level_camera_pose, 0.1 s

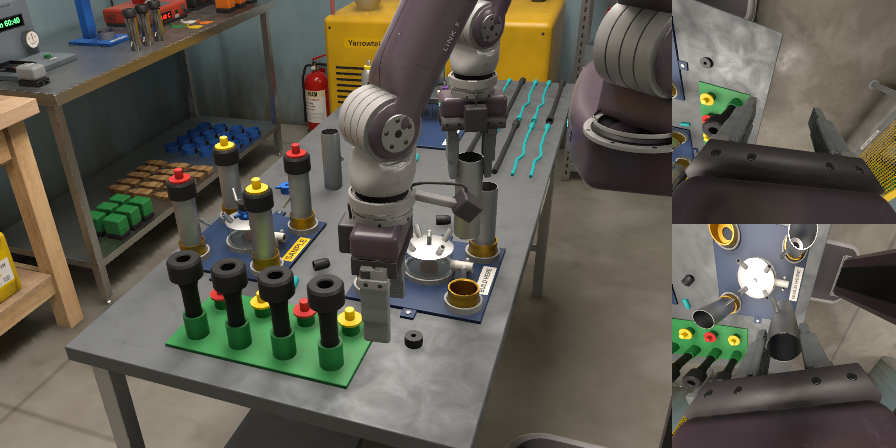R 185 438 950, 0 100 1, 100 0 -3, 42. L 29 451 611, 0 100 0, -27 0 -96, 74. Base. Camera 681, -3 48 87, 100 6 0
R546609487500600501600500497042 L507613403500600500473500404074 B500500500

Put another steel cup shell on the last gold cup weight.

R545616480500600501599500512036
